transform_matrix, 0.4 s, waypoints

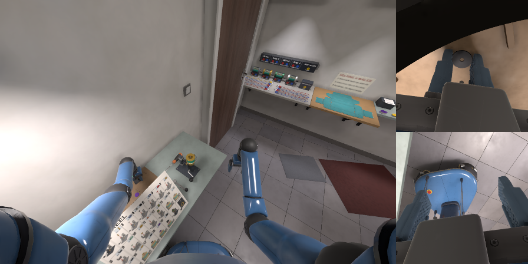R 507 -224 233, 0 0 -100, 0 -100 0, 94. L 527 434 20, 0 0 -100, 42 -91 0, 26. Base. Camera 110 1 962, 69 2 -72, 2 -100 0
right matrix: 1.000 0.000 0.000 0.507 0.000 -1.000 0.000 -0.224 0.000 0.000 -1.000 0.233; gripper: 0.094
left matrix: 0.906 0.424 0.003 0.527 0.424 -0.906 0.001 0.434 0.003 0.000 -1.000 0.020; gripper: 0.026
base: 0.000 0.000 0.000

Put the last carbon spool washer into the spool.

left matrix: 0.906 0.423 0.002 0.527 0.423 -0.906 -0.001 0.433 0.002 0.002 -1.000 0.031; gripper: 0.021
